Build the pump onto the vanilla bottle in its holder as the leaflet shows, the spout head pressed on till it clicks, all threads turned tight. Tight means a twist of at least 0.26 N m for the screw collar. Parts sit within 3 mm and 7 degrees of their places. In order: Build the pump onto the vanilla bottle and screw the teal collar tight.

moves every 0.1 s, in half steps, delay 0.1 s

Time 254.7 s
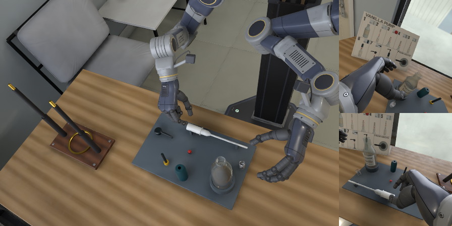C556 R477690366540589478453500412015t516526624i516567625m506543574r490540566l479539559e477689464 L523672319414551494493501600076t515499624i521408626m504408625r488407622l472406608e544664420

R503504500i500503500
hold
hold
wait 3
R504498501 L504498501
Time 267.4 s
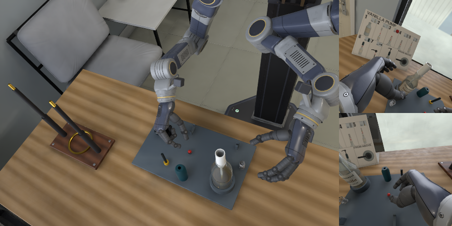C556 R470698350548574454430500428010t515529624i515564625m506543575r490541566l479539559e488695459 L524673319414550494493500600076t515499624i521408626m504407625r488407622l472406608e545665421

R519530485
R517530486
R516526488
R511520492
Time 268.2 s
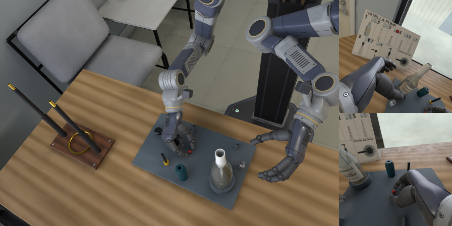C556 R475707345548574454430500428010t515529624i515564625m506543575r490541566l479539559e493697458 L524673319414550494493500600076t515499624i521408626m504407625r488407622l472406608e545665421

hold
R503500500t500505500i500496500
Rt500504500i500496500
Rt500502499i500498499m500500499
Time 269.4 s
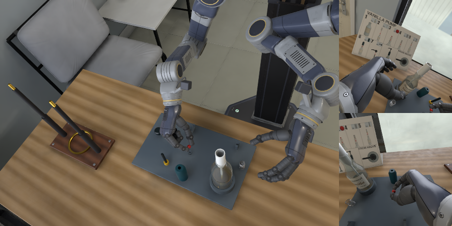C556 R476694344549575454431500427001t515535624i516559625m506544569r490541561l478540555e486695455 L524673319414550494493500600076t515499624i521408626m504407625r488407622l472406608e545665421

R532416467500494500500e406460446
R536414462499494499500t500504499m500500499r500500499e412452435
R537414461497494500500l501500499e421446426
R537416461499494501500e431442420
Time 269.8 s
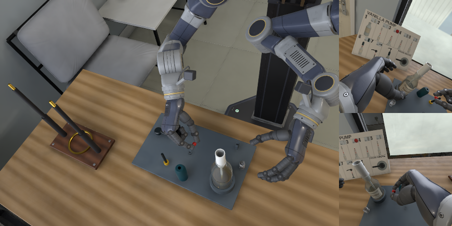C556 R482675336551574457435500424001t515535624i516559625m506544568r490541560l478540555e466687443 L524673319414550494493500600076t515499624i521408626m504407625r488407622l472406608e545665421

R540420458500494500500i500496499m500500499e445438414
R545422454499494499500e459434412
R546426453499494499500
R545436454500494500500
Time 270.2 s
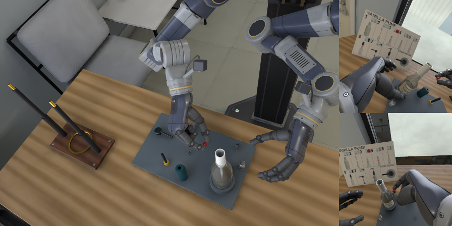C556 R491658326553574459438500421001t515535624i516559625m506544567r491541560l479540554e453673424 L524673319414550494493500600076t515499624i521408626m504407625r488407622l472406608e545665421

R542452457500494500500
R530476468
R514502486499498501500
R504514499
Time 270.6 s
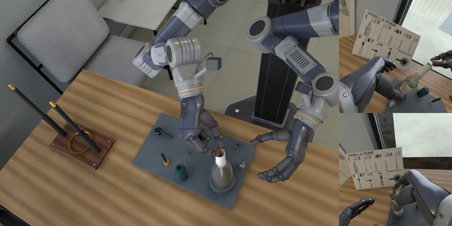C556 R498650318554575461441501419001t515535624i516559625m506544567r491541560l479540554e451663409 L524673319414550494493500600076t515499624i521408626m504407625r488407622l472406608e545665421

hold
hold
hold
R503500500
hold
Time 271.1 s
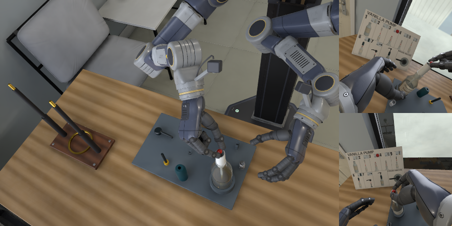C556 R498652318554574461441500419001t515535624i516559625m506544567r491541560l479540554e452664410 L524673319414550494493500600076t515499624i521408626m504407625r488407622l472406608e545665421

hold
R503500503t500502499i500498499
Rt500501500i500499500
R501500501t500499500i500502500
R503500500t500497500i500503500
hold
Rt500497500m500500501r500500501l500500501
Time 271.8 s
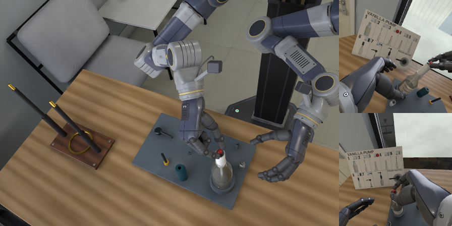C556 R498652318554574461441500419003t515534624i516560625m506544567r491541560l479540554e452664410 L524673319414550494493500600076t515499624i521408626m504407625r488407622l472406608e545665421

Ri499502500m500500502r500500502l500500502
Rm500501503r500498503
Rm500501503r500498503l500500502
Rm500500502r500499503
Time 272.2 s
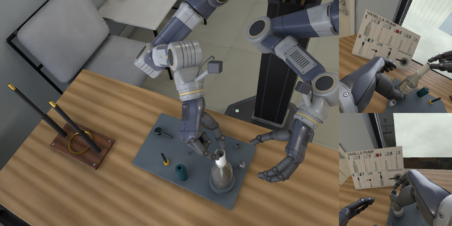C556 R498652318554574461441500419007t515531624i515563625m506544569r491541562l479540556e452664410 L524673319414550494493500600076t515499624i521408626m504407625r488407622l472406608e545665421

Rm500500502l500500502
Rm500500502
Rr499501501
R499492504t500496500i500503500m500500502l500499501
R491480508
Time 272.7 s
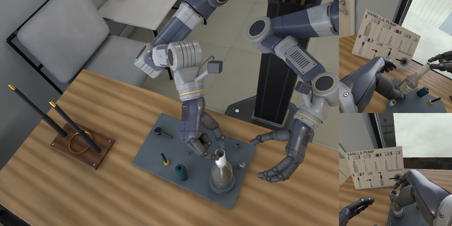C556 R498652318554574461441500419008t515531624i515563625m507544573r490540565l479540558e452664410 L524673319414550494493500600076t515499624i521408626m504407625r488407622l472406608e545665421

R490478524499504499500i500503500e487490513
R494490545499510499500
R503516561499516499500
R517546567499520499500
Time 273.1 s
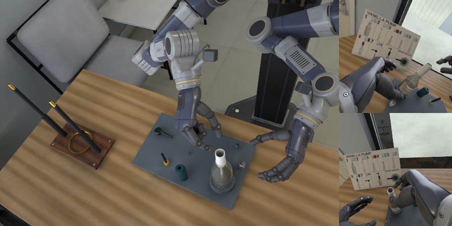C556 R496649325552574457437500422013t515527624i515567625m507544574r490540566l478539559e450664413 L524673319414550494493500600076t515499624i521408626m504407625r488407622l472406608e545665421

R526564564497522500500
R530570560496524499500e546572559
R532576550497524497500e557572565
R532584536497524497500e572572569
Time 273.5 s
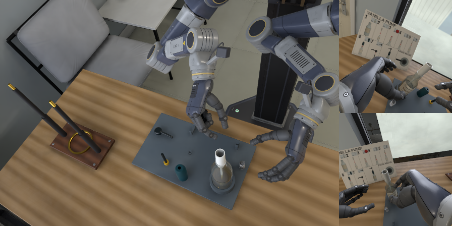C556 R501664338545571446424499435013t515527624i515567625m507544574r490540566l478539559e457678425 L524673319414550494493500600076t515499624i521408626m504407625r488407622l472406608e545665421

R531588520496524496500e581566572
R531588506496522496500e575550566
R533584493496518496500e553528546
R531576484496512499500
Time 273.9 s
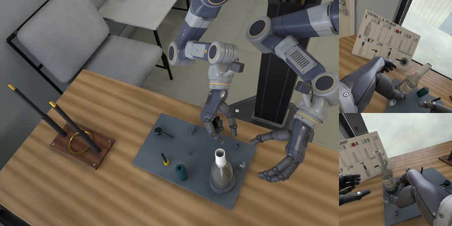C556 R507683341538568437414500449013t515527624i515567625m507544574r490540566l478539559e474692441 L524673320414550494493500600076t515499624i521408626m504407625r488407622l472406608e545665421

R524560479497506500500
R516540482500502500500
R510522487
R506510494
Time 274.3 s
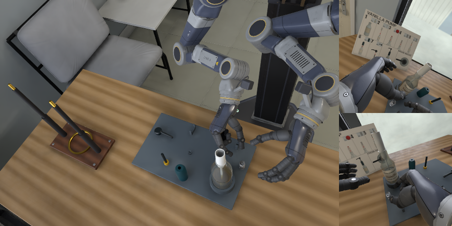C556 R511695337535567434412500453013t515527624i515567625m507544574r490540566l478539559e479694444 L524673319414550494493500600076t515499624i521408626m504407625r488407622l472406608e545665421

R504504499
hold
hold
hold
R504512493500502500500
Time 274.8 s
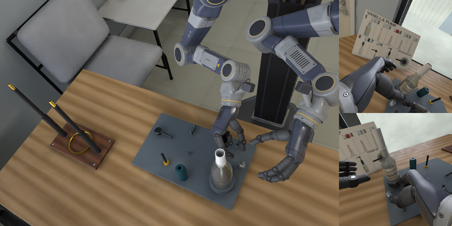C556 R512696336535567434412500453013t515527624i515567625m507544574r490540566l478539559e480695443 L524673319414550494493500600076t515499624i521408626m504407625r488407622l472406608e545665421

R509524483
R513530479
R514528480
R512524483
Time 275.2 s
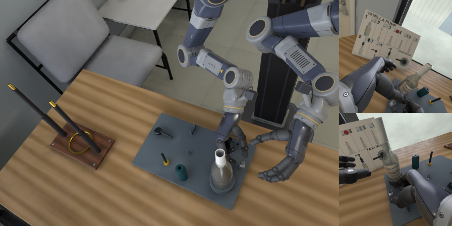C556 R513701332535567434412500453013t515527624i515567625m507544574r490540566l478539559e483696442 L524673319414550494493500600076t515499624i521408626m504407625r488407622l472406608e545665421

R509518489
R506508494
L501498501
hold
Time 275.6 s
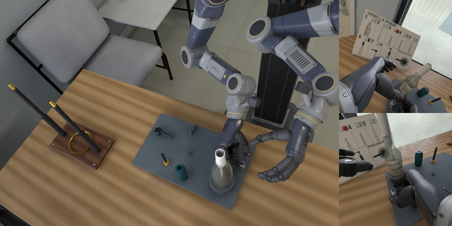C556 R515704330535567434412500453013t515527624i515567625m507544574r490540566l478539559e486697441 L524673319414550494493500600076t515499624i521408626m504407625r488407622l472406608e545665421

hold
R501500501t500504500i500497500
Rt500505500i500496500
Rt500505500i500496500
Rt500504500i500496500
Rt500502500m500499500
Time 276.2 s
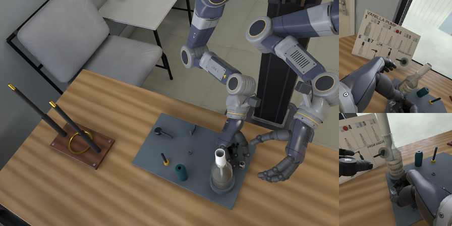C556 R515704330535567434412500453007t515531624i515563625m507544574r490540566l478539559e486697441 L524673319414550494493500600076t515499624i521408626m504407625r488407622l472406608e545665421

Rt501504499i501496499m500499497r500500498l501500498
R501496501r500500497
R501484501t501505499i501495499m500500497l501500497
R501468501t500505499m500500497r500500497
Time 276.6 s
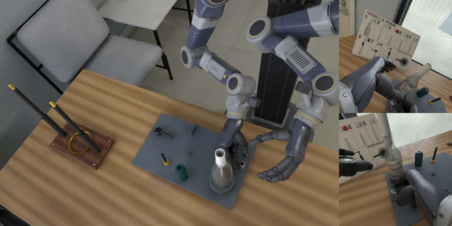C556 R515704330535567434412500453005t515533624i516562625m507543572r490540564l479539558e486697441 L524673319414550494493500600076t515499624i521408626m504407625r488407622l472406608e545665421

R500452506500498500500m500500497l500500498e506502486
R497438514r500501498l500501498e495498480
R491428528501496501500
R484422541500492500500
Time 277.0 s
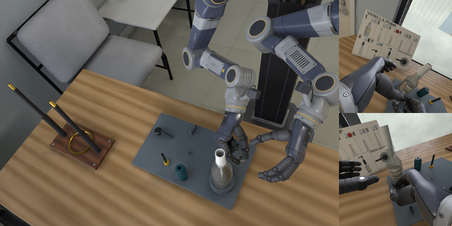C556 R514694331535567435412500453004t515533624i516561626m507543568r490540561l479540555e487697439 L524673319414550494493500600076t515499624i521408626m504407625r488407622l472406608e545665421

R479418551500490500500
R474416550500490500500e461484485
R473414532501490501500e436470454
R473410507501488501500e419452425
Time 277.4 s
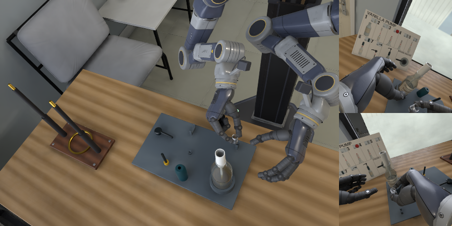C556 R509676341539567437415500447004t515533624i516561626m507543568r490541561l479541554e482695437 L524673319414550494493500600076t515499624i521408626m504407625r488407622l472406608e545665421

R475412474500486500500e418438409
R477420447500488500500e429430410
R479426432500490500500e448430417
R480430425499490499500e463434430
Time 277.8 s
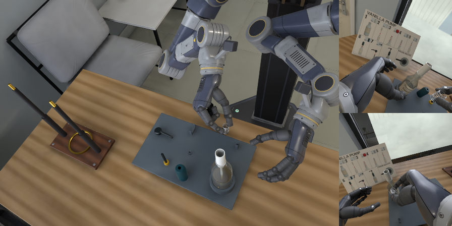C556 R503658337545568441420500440004t515533624i516561626m507543568r490541561l479541554e465682419 L524673319414550494493500600076t515499624i521408626m504407625r488407622l472406608e545665421

R480438425499490499500e473440443
R483450430497492500500e482452456
R489480457497494500500
R497510486
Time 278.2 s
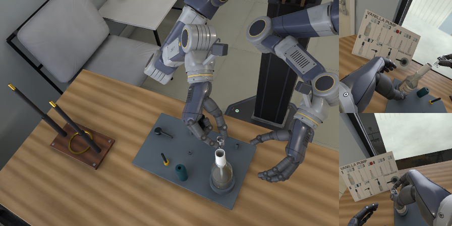C556 R499644320549567445425500434004t515533624i516561626m507543568r490541561l479541554e458669405 L524673319414550494493500600076t515499624i521408626m504407625r488407622l472406608e545665421

R500516500
R501508501
R501504501t502504499m500501499r500501499
hold
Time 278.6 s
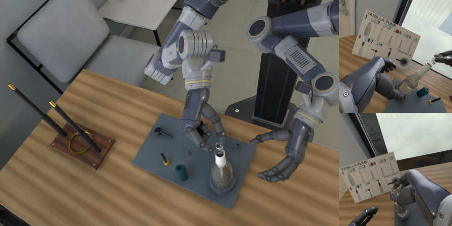C556 R498646318550567445426500433004t515533624i516561626m507543568r490541561l479541554e459670406 L524673320414550494493500600076t515499624i521408626m504407625r488407622l472406608e545665421

hold
hold
R501506501
R501512501499500501500
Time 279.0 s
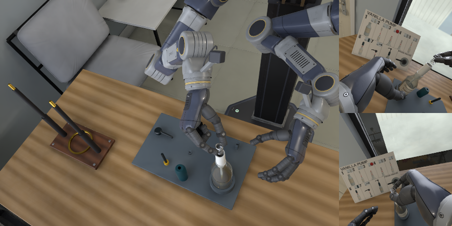C556 R498647318550567445426500433005t516533624i516561626m507544567r490542560l479541554e459670406 L524673319414550494493500600076t515499624i521408626m504407625r488407622l472406608e545665421

R504516501
R504516501
R501518501
R501518501
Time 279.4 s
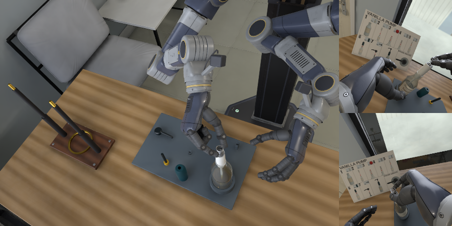C556 R498650318550567444426499433005t516533624i516561626m507544567r490542560l479541554e460673409 L524673319414550494493500600076t515499624i521408626m504407625r488407622l472406608e545665421

R504512501
hold
hold
hold
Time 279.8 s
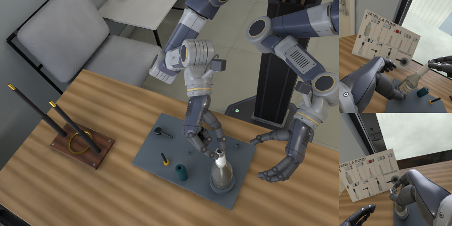C556 R498653318550567444426499433005t516533624i516561626m507544567r490542560l479541554e461675410 L524673319414550494493500600076t515499624i521408626m504407625r488407622l472406608e545665421

R501498501t500502499i500498499
R500498503t501500500i500499500
R500498503t500499500i500502500
R500496503t500497500i500503500
Rt500496500i500504500
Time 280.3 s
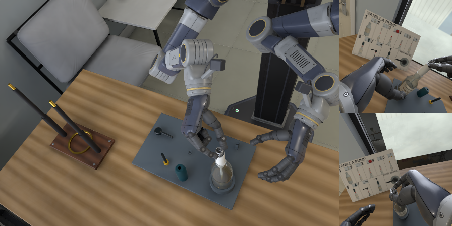C556 R498653319550567444426499433006t516532624i516562626m507544567r490542560l479541554e461675410 L524673319414550494493500600076t515499624i521408626m504407625r488407622l472406608e545665421

Rt500496500i500504500m500500501r500500501l500500501
Ri499502500m500500502r500499503l500499502
Rt499498500r500499504l500499504
R503498503t499503500i499497500m499499506r500499505l501499504
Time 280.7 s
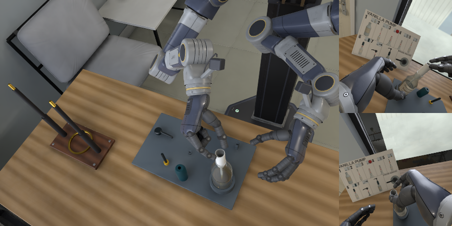C556 R498652319550567444426499433013t516528624i516567626m507544568r490541561l478540555e461675410 L524673319414550494493500600076t515499624i521408626m504407625r488407622l472406608e545665421

R497488508t500508498i501492498m499499505r500500503
R486478517t499503500i500497500r500500502
R470480529500502500500t500508498i501491498m500501500r500500499e483494519
R454492539500506500500t500497501i500502501m500500501r500500501e484506538
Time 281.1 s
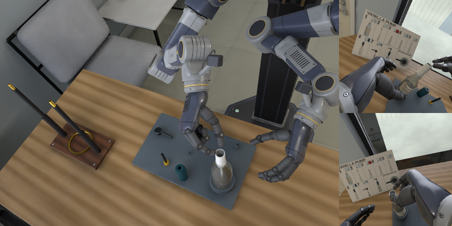C556 R496650320550567444426499433005t515533623i516562625m506543574r490540566l479539559e460674411 L524673319414550494493500600076t515499624i521408626m504407625r488407622l472406608e545665421

R444520543500508500500t500497501m500500501
R438546543500508500500r500500501
R437556541499510499500i499502500
R437558539499510499500
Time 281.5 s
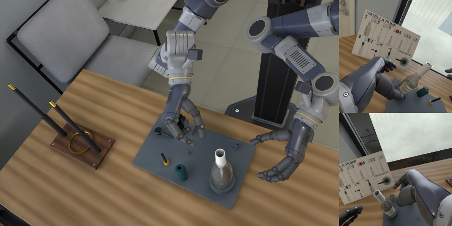C556 R484654329547566442422499437007t515531624i516563626m506543574r490540566l479539559e461680423 L524673319414550494493500600076t515499624i521408626m504407625r488407622l472406608e545665421

R437560539500510500500e552546572
R438560540500512500500e560540565
R437558538500512500500
R437558538500510500500
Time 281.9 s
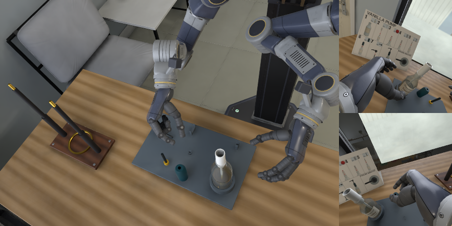C556 R469667338542565437417500444008t515530624i515563625m506544575r490540566l479539559e473691439 L524673319414550494493500600076t515499624i521408626m504407625r488407622l472406608e545665421

R437558538499510499500
R441558537499510499500
R454564522500510500500
R472564505500508500500
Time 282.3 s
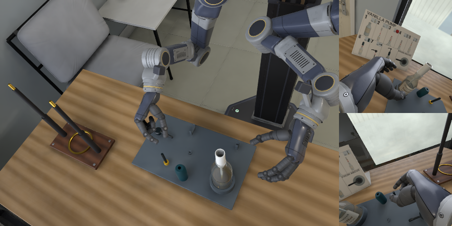C556 R455681346538564434413500450008t515530624i515563625m506544575r490540566l479539559e489698446 L524673319414550494493500600076t515499624i521408626m504407625r488407622l472406608e545665421

R490548493
R503528489
R507514490
R506506494
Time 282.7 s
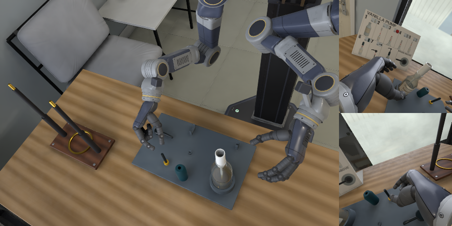C556 R451692345536564432412500453008t515530624i515563625m506544575r490540566l479539559e497699446 L524673319414550494493500600076t515499624i521408626m504407625r488407622l472406608e545665421

hold
hold
hold
R509510492
R514522483
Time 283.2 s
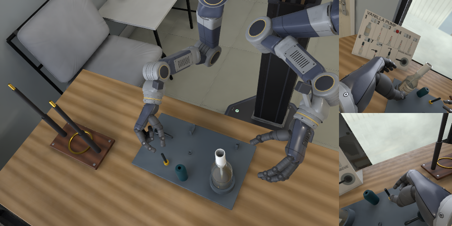C556 R451693344536564433412500453008t515530624i515563625m506544575r490540566l479539559e498699446 L524673319414550494493500600076t515499624i521408626m504407625r488407622l472406608e545665421

R516528479
R515528478
R513524482
R510516487
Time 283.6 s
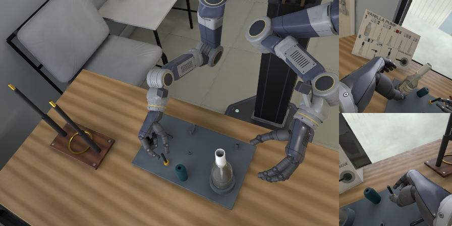C556 R454698340536564433412500453008t515530624i515563625m506544575r490540566l479539559e500700445 L524673319414550494493500600076t515499624i521408626m504407625r488407622l472406608e545665421

R506508494
hold
hold
hold
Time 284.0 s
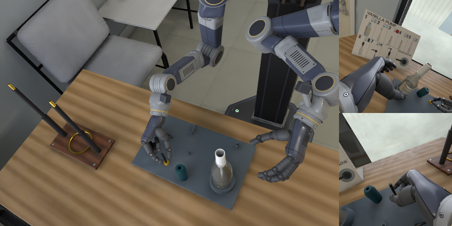C556 R455701338536564433412500453008t515530624i515563625m506544575r490540566l479539559e501700445 L524673319414550494493500600076t515499624i521408626m504407625r488407622l472406608e545665421

Rt500506500i500495500
hold
Rt500506500i501495500
Rt500503499i500497499r500500499
Rt501506498i501494498m500500497r500500497l500500498
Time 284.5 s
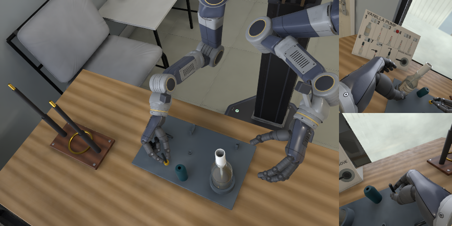C556 R455701338536564433412500453000t515536625i516558626m506544574r490540566l479539559e501700445 L524673319414550494493500600076t515499624i521408626m504407625r488407622l472406608e545665421

hold
R503490500m500500497r500500497l500500497
R503476500m500500497r500500497
R504458501m500500497r500500497l501501498e466494505
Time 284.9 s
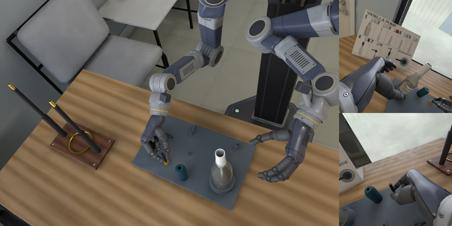C556 R455699338536564433412500453000t515537624i516557625m506544571r490540563l479539556e500700445 L524673319414550494493500600076t515499624i521408626m504407625r488407622l472406608e545665421

R507442499t500504499m500500497l500501498
R520428492500496500500m500500497r500501498
R537420484500492500500
R547416480500492500500
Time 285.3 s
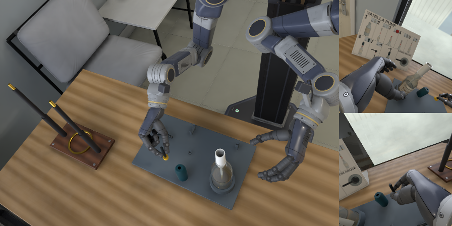C556 R458686337537564433413500452000t515537624i516557625m506544567r490541560l478540554e490698445 L524673319414550494493500600076t515499624i521408626m504407625r488407622l472406608e545665421

R556414477500490500500
R560414476500488500500e417460455
R561416474500488500500e419452445
R563418473499490501500e430448434
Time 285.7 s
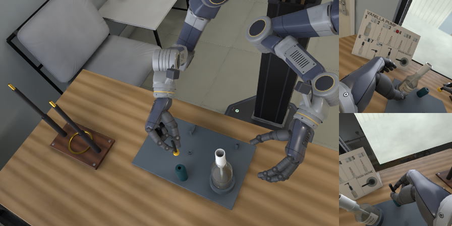C556 R470668331542565436417500445000t515537624i516557625m506544567r490541560l478540554e473691437 L524673319414550494493500600076t515499624i521408626m504407625r488407622l472406608e545665421

R566420470499490501500e443444427
R568424470500488500500e456440420
R573428469500488500500e468438417
R576432469499490499500e480440416
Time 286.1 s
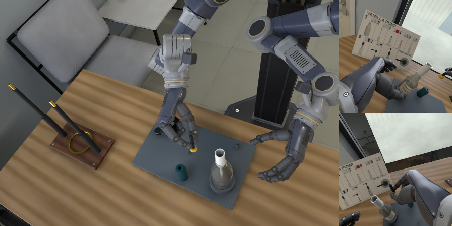C556 R484651325547565440421500438000t515537624i516557625m506544567r490541560l478540554e460679421 L524673319414550494493500600076t515499624i521408626m504407625r488407622l472406608e545665421

R576438469499490499500e493442421
R560462476499492499500
R530496488
R507514499499498501500
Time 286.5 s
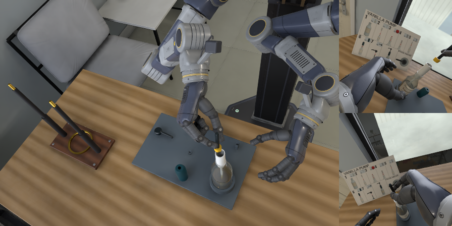C556 R498640318551564443425500434000t515537624i516557625m506544567r490541560l478540554e457667405 L524673319414550494493500600076t515499624i521408626m504407625r488407622l472406608e545665421

R501512501
hold
hold
hold
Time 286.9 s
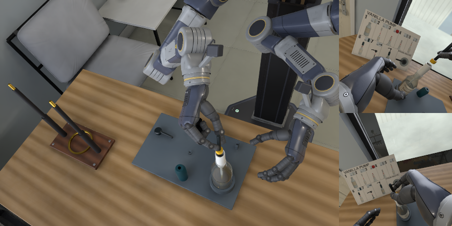C556 R498643318551564443426500433000t515537624i516557625m506544567r490541560l478540554e458669406 L524673319414550494493500600076t515499624i521408626m504407625r488407622l472406608e545665421

R501506501503500497500
R501512501506500497500
R501514501504500499500
R504514501
